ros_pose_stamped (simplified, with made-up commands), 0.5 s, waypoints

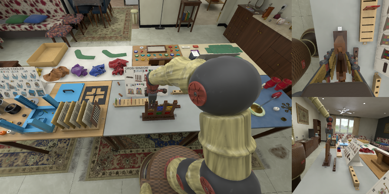R 437 160 207, 0 0 -100, 100 6 0, 28. Base. Camera 3 196 915, 58 0 -81, 1 -100 0
pose: {position: {x: 0.4369, y: 0.1598, z: 0.2070}, orientation: {x: -0.685, y: -0.729, z: 0.001, w: 0.000}}
gripper: {position: 0.0280}
base: {forward: 0.0000, left: 0.0000, turn_left: 0.000}

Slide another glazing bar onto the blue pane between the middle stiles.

pose: {position: {x: 0.4544, y: 0.1788, z: 0.2898}, orientation: {x: -0.700, y: -0.714, z: 0.001, w: -0.005}}
base: {forward: 0.0000, left: 0.0001, turn_left: 0.000}
